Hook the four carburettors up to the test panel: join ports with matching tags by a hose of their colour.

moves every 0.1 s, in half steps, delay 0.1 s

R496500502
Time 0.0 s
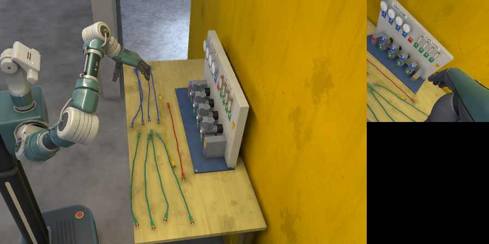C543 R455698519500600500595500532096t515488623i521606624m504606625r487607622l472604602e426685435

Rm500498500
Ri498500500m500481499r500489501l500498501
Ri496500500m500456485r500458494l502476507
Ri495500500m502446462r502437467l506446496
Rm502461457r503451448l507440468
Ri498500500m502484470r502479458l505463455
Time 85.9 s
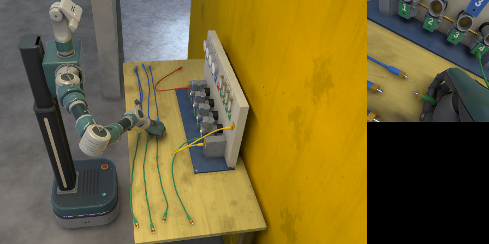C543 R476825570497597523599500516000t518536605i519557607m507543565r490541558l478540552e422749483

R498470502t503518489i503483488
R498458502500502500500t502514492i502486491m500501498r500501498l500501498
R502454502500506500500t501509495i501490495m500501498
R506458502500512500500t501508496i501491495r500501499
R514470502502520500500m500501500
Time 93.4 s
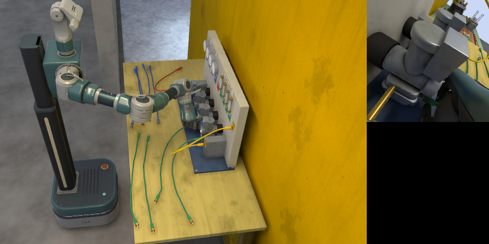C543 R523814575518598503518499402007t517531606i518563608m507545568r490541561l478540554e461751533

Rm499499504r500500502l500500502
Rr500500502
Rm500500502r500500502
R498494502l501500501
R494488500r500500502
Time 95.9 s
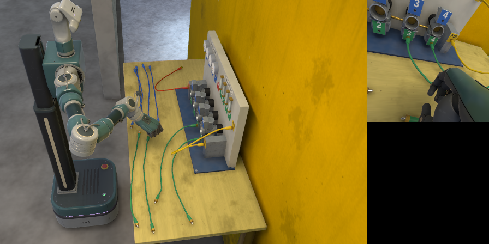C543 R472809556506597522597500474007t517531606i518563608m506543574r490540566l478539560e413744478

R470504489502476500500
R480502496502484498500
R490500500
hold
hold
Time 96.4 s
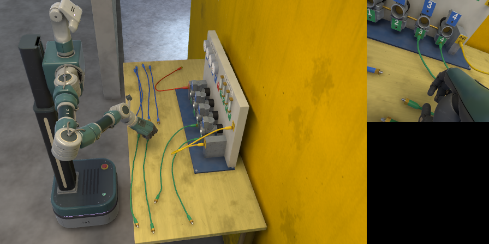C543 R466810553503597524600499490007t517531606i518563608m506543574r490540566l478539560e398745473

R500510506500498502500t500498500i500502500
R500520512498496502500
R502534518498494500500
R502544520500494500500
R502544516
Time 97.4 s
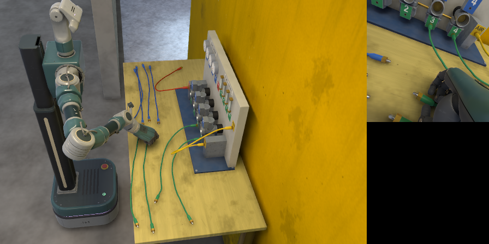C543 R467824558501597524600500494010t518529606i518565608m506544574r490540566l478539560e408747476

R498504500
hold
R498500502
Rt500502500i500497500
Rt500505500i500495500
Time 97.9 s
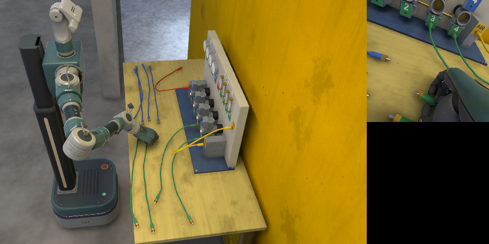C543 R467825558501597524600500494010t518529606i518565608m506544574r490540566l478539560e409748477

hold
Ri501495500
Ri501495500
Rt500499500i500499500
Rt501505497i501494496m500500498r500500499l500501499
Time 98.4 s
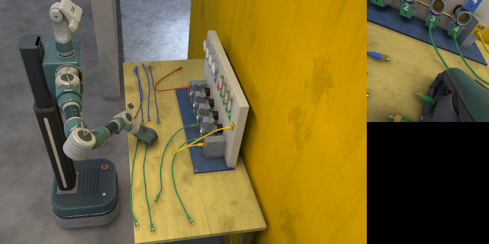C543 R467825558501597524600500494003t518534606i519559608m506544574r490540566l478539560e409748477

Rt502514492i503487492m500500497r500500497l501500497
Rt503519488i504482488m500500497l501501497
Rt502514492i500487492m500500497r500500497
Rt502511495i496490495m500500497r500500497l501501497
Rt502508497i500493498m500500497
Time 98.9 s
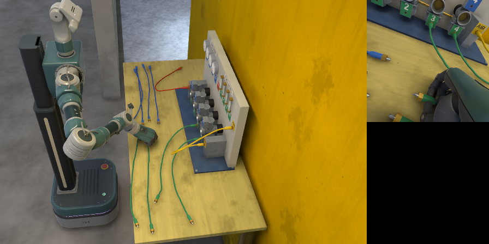C543 R467825558501597524600500494000t517535605i519557606m506544570r490540562l479540556e409748477

Rm500500497r500500497l500500498
Rm500500497r500500497l500500498
hold
Ri502492496m500500497r499501498l500500498
hold
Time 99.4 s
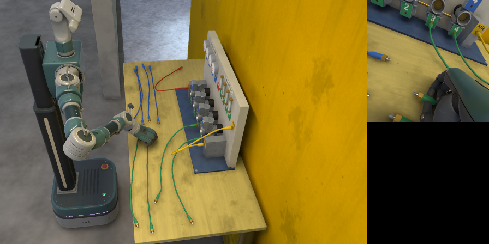C543 R467825558501597524600500494000t517535606i518557607m506544566r491540558l479540553e409748477

hold
R498494502t502509496m500501498r500501499l500501499
R500484502
R500470500
R502460502r500501499l500501500
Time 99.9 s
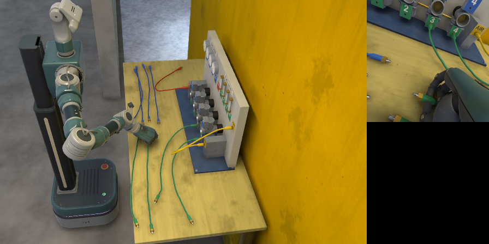C543 R467823558501597524600500494001t517535606i520557607m506545562r490542557l478541551e409748476

R506458508500506500500
R510460514500512500500e518488506
R518472522500520500500
R523486530500530500500
R529496537500536500500
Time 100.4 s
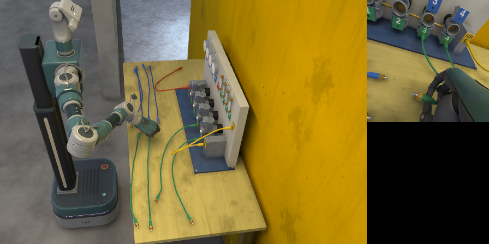C543 R470814561504597524598500483001t517535606i520557607m506545562r490542556l478542551e412745478

R531500539500538498500
R531502541502540498500
R533502541502540498500e583504566
R533502541500540498500
R535502541500540498500
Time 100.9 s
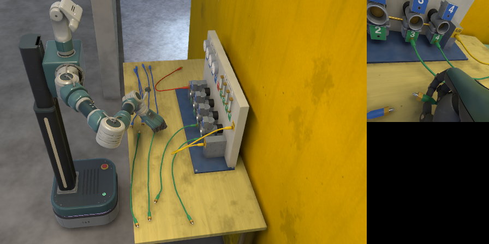C543 R480814571514596523586500449001t517535606i520557607m506545562r490542556l478542551e436747492

R535504541500540498500
R533504541500540498500
R533502541500540498500
R535502541502540498500
R535502541502538498500t503509496r500501500e537508573
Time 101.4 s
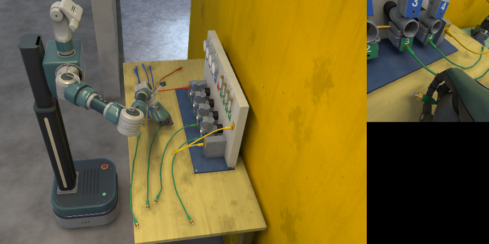C543 R490815582523596516560499420001t517535606i520557607m506545562r490542556l478542551e452751513

R533502541500538498500e537490579
R533502543500540498500e535476583
R535502541500538498500e530470589
R539500537498534498500e523474580
R541500531500526500500
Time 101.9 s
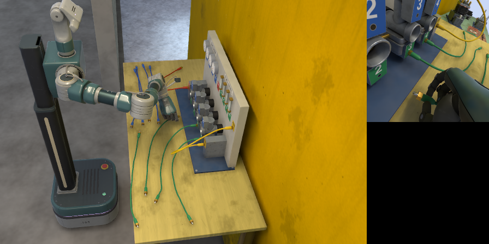C543 R501816592529595508528499404001t518535606i520557607m506545562r490543556l478542551e462748535

R540498523500518502500
R536500515500510504500t503510495i501491495
R526498510500504502500t502509496
R516500506500500502500
hold
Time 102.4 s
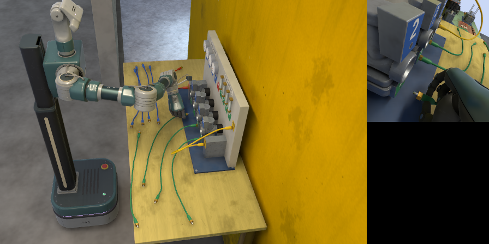C543 R510816597527596504516500401001t519535606i520557607m506545562r490543556l478542551e464747546

R500498500
hold
hold
R504496504498502506500
R512492506498506512500
R518490508498506512500
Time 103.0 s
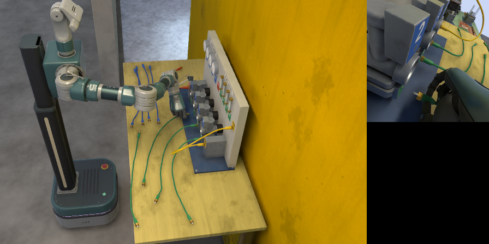C543 R511816597525597504516500401001t519535606i520557607m506545562r490543556l478542551e464747548

R520492508498504510500
R518494506
R514498504
R512498504
R512498506500502500500
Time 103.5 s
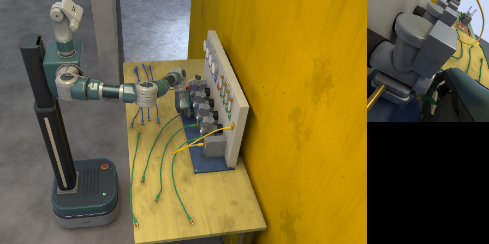C543 R516814598518598502513499401001t518535606i520557607m506545562r490543556l478542551e465747553

R512498508t504511494i501490494
R510500506t504513493i501488493
Rt504515491i502486491
Rt503517490i501484489
Rt504519489i503482488
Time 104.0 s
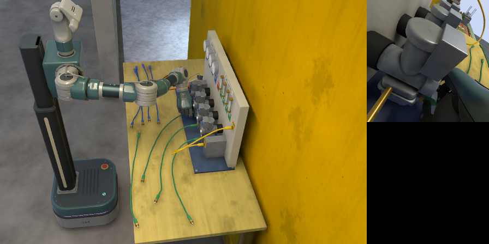C543 R518815599518598502512499401000t519536605i520557607m506545562r490543556l478542551e465747555

hold
hold
R506498502500502500500t504519488
R510498502500504500500
R510498502
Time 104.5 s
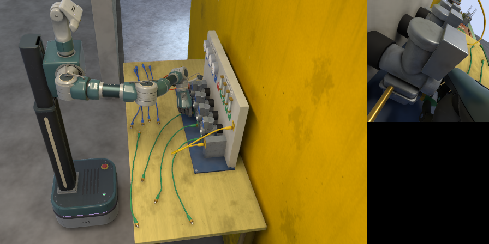C543 R518815599518598502512499401000t519536605i518557607m506545562r490543556l478542551e465747556

R508498502
hold
hold
R506498502
R508498502500500498500
R502498498500498498500
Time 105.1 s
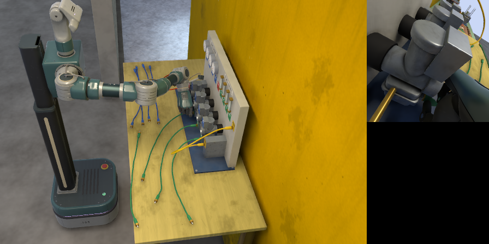C543 R519815599518598501510499401000t518536605i518557607m506545562r490543556l478542551e465748557

R496498496500496498500
R494498496
hold
hold
Rt502515492i503486491
Rt501505497i501495497
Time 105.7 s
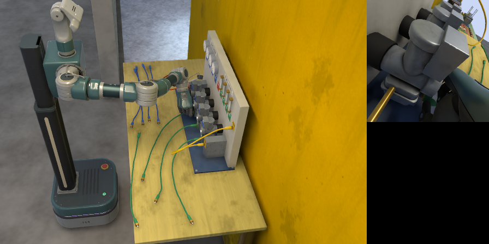C543 R519814599519598502513499401000t519536605i519557607m506545562r490543556l478542551e465747555

Rt500499500i500501500
Rt500499500
R498500502t500498500i500502500
Rt500497501i499502500
Rt500497500i499503500
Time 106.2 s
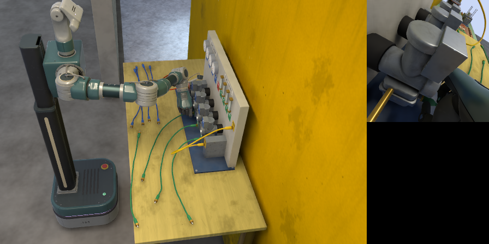C543 R519814599519598502512499401003t519534606i518559608m506545562r490543556l478542551e465747555

Rt500497500
Rt500499500i500502500m500499503r500499502l500499502
Rt499500500m500499506r500497504
Ri500501500m500500507r500498506l501498505
Rm500500506r500499505l500499504
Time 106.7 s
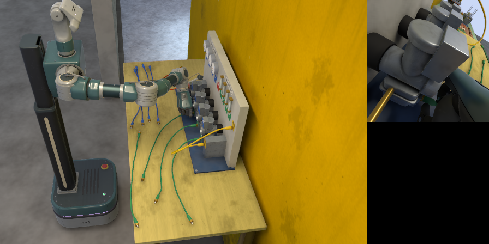C543 R519815599518598502512499401007t519531606i518562608m506544565r490541558l478541553e465747555

Rt499500500m500500506r500500504l500500503
Rm500499504l500500502
Rm500500502r500500502
Rm500500501r500500502
Rl501500501
hold
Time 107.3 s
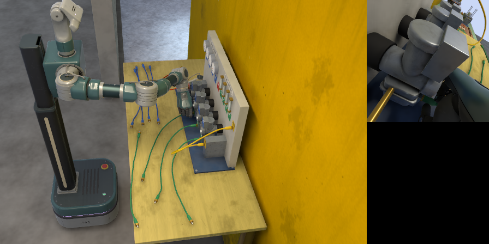C543 R519815599518598502512499401007t518531606i518563608m506543574r490540566l478540558e465747555

R496494500
R494486500l500499501
R486476500
R476470498e500474486
R462466487500496500500
R450464473500492502500
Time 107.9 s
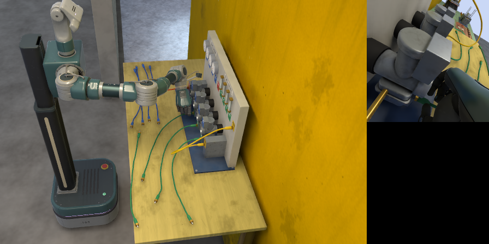C543 R516810598519598502512500401007t518531606i518563608m506543574r490540566l479539559e465744553

R447466451500484500500
R447470433500476500500
R450472415500470500500
R454472403500464498500
R454474397500462498500
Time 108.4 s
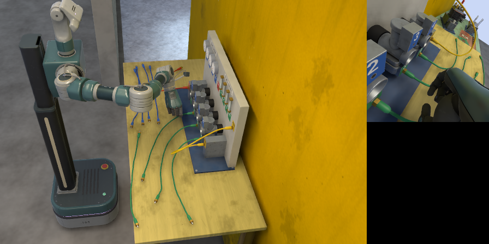C543 R503802583518598505530500405007t518531606i518563608m506543574r490540566l479539559e460736530

R454474397500460500500
R454474399500460500500
R456474399502462498500
R456474399502462498500
R456474397500462500500
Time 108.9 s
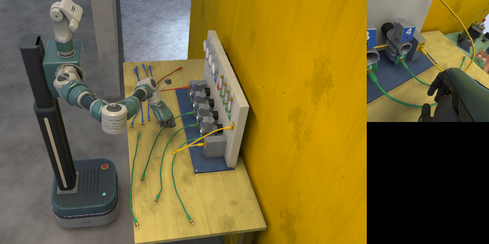C543 R491795555517598513562500422007t518531606i518563608m506543574r490540566l479539559e436733493

R456478397500460500500
R458484397502460498500
R458498397502460498500
R456516397500460498500e334564481
R456534397500460498500e346564499
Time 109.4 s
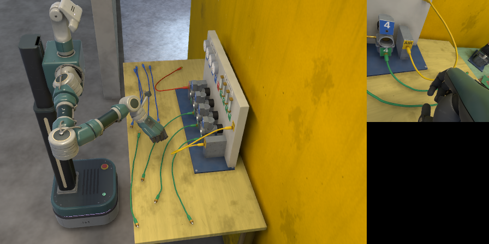C543 R480791527511597519587500450007t518531606i518563608m506543574r490540566l479539559e392745472

R458546399502458500500
R464548407502462500500
R469544419500468498500e432514513
R477532444500476498500e460510509
R485520468500484500500e482508506
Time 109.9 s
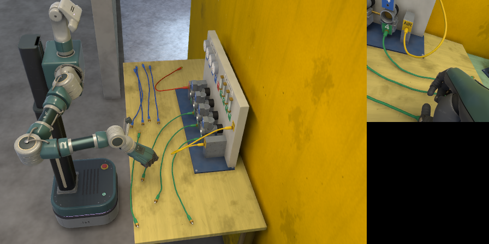C543 R469802501504597524598500483007t518531606i518563608m506543574r490540566l479539559e362756474

R492510486498492500500
hold
hold
hold
B500503500
B499512500
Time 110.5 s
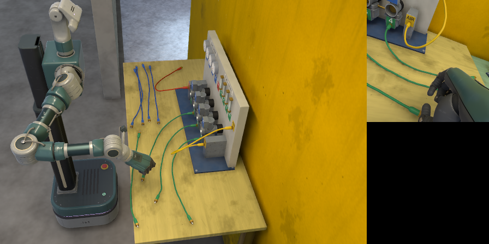C543 R467805496503597524599499490007t518531606i518563608m506543574r490540566l479539559e359757475

R500498504 B498526500
B497540500
B496550501
B496557501
B495562500
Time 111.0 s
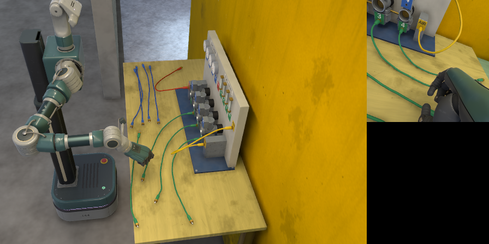C543 R464805512503597524600499490007t518531606i518563608m506543574r490540566l479539559e356756490

B495563500
B496560501
B496555501
B497547500
B497536500
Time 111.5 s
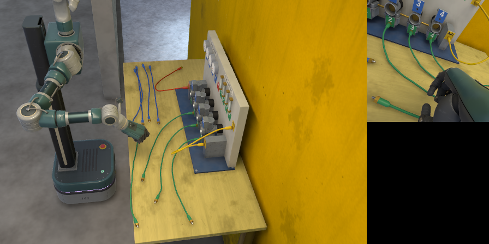C543 R456805544503597523600499490007t518531606i518563608m506543574r490540566l479539559e348756522

B499523500
B499510500
hold
hold
hold
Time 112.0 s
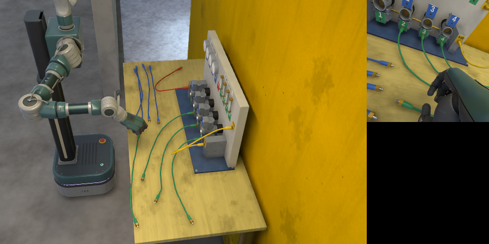C543 R454805555503597524600499490007t518531606i518563608m506543574r490540566l479539559e346757533

hold
hold
hold
hold
hold
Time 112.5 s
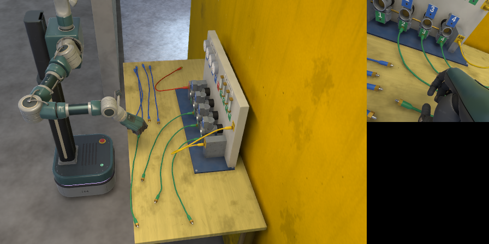C543 R454805555503597524600499490007t518531606i518563608m506543574r490540566l479539559e346756533

R500512512500498500500t500498501i500502500
R502526522500494500500
R503544530500492500500
R503556534500492500500
R501556528500494500500
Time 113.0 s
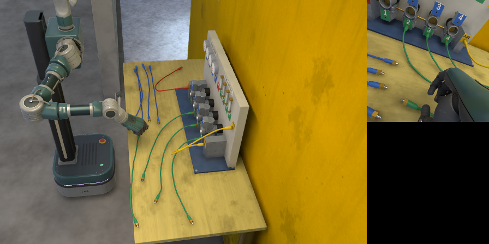C543 R454810559502597524600500494010t518529607i518565608m506543574r490540566l479539559e348756533

R500550518
R498540508e516482494
R500530504e518478494
R500522502e516484496
R500514502e510484496
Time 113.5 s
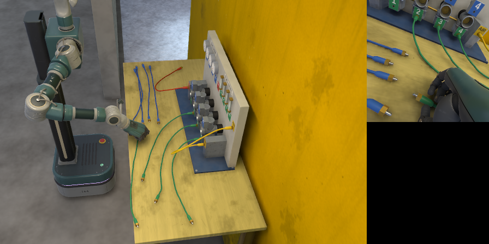C543 R455823563501597524600500497010t518529607i518565608m506543574r490540566l479539559e353752531

R498506502
hold
hold
Rt500503500i500497500
Rt500505500i500495500
R500500502i500495500e504490498
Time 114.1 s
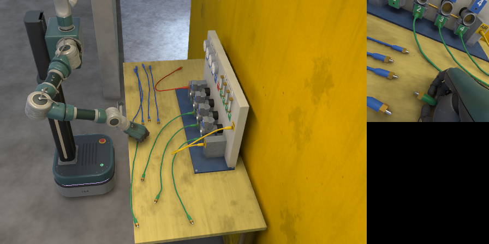C543 R455825563501597524600500497009t518530607i518564608m506543574r490540566l479539559e354750531

Ri501495500
Ri501495500
Rt500497499i500499499
Rt500506496i501493495m500500499r500500499l500500499
Rt502515491i503486490m500500497r500500497l501500497
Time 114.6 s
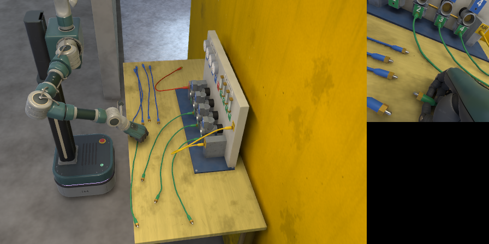C543 R455825563501597524600500497003t518533607i519558608m506543574r490540566l479539559e355749531

Rt503520488i504483488
Rt503518490i504484490m500500497r500500497l501501497
Rt502519490i504482490m500500497r500500497
Rt501515493i503485492m500500497l500500498e506494500
Rt501510495i502488494m500500497r500500497l500500498
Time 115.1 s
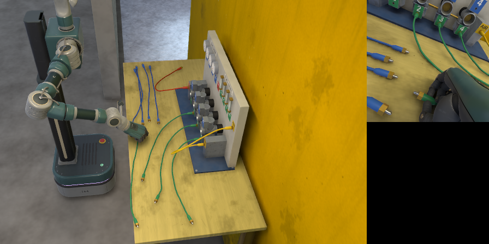C543 R455825563501597524600500497000t518536605i519557607m506543570r490540562l479540555e355749531

Rt501507497i502491496m500500497l500500498
Rt501507496m500500497r500501497l500501498
Rt502508496m500500497l500501498
R498500502
Rm500501498r499501498l500501499
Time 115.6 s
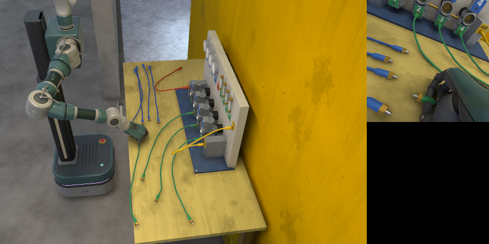C543 R455825563501597524600500497000t517535606i520557608m506543565r491541558l479540552e355748531

R498496502
R498490502
R500478504m500501499r500502499
R500466504
R502452508500504500500
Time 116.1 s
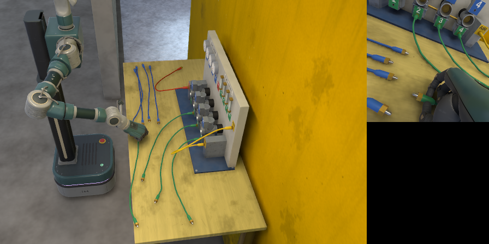C543 R455823563501597524600499497001t518535606i520557608m506545563r490542556l478541551e354748531

R504442518500508500500
R511436532500516500500
R521432550502524500500e518506496
R529434563502532500500t502510495i501490494e542506495
R531438571502538502500t502512494i501488493e564500493
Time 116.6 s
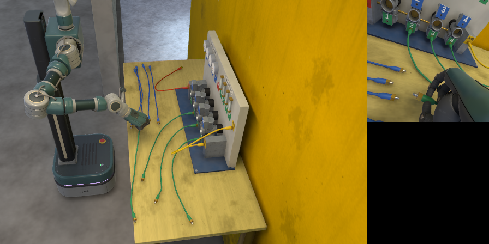C543 R458807569504597524599499485001t518535606i520557608m506545562r490543556l478541551e354748531

R535442573502540500500t503514492i502486491e584492496
R537452573502540500500t503516491i502485489
R539462571502540500500t503518490i502483488
R539472567502542498500t503520488i504482487
R539484565502542498500i504482488
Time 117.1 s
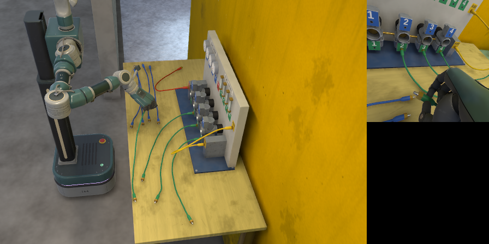C543 R468793588513596523587500451001t519535605i519556607m506545562r490543556l478541551e379745531

R541496561500540500500
R543510559500540500500
R545522555502542498500e613482564
R547532551502542498500e605488572
R549542549500540498500
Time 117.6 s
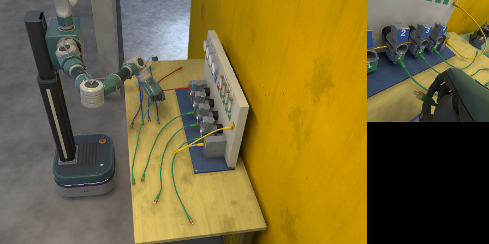C543 R480794604522596517562500422000t519536605i519556607m506545562r490543556l478541551e412738543

R549554547500540498500
R551562545500540498500
R551562543500538498500
R551556537500532500500
R549544529500524500500
